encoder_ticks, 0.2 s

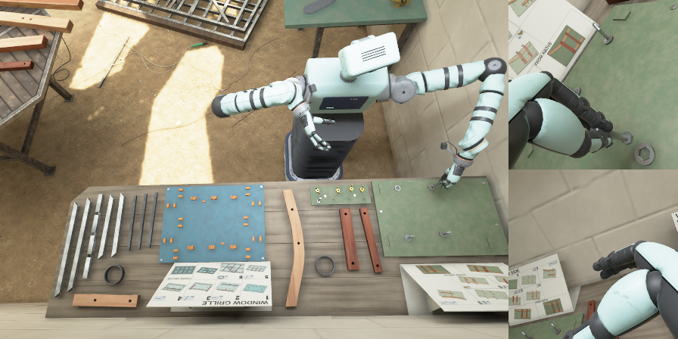R joints 75 90 -7 140 -114 72 -71, 375 -116 1271, 23 91 -35, 97 -25 -1, 81, tips 13 -10 103, 18 89 104, 3 90 105. L joints 53 117 -56 121 108 -37 22, 444 410 963, 1 0 -100, -97 24 -1, 0, tips 12 -32 105, 19 -41 105, 6 -47 105. Torso joints 200. Base. Camera 830 -328 2136, -36 -5 -93, -1 100 -5
2902,3067,1968,3646,751,2867,1242,81,13,-10,103,18,89,104,3,90,105,2650,3382,1416,3420,3279,1623,2298,0,12,-32,105,19,-41,105,6,-47,105,200,0,0,2048

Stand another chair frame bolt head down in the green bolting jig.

2902,3068,1969,3646,751,2868,1242,81,13,-10,103,18,89,104,3,90,105,2648,3389,1410,3415,3293,1627,2278,0,13,-35,104,20,-43,105,6,-45,105,200,0,0,2048
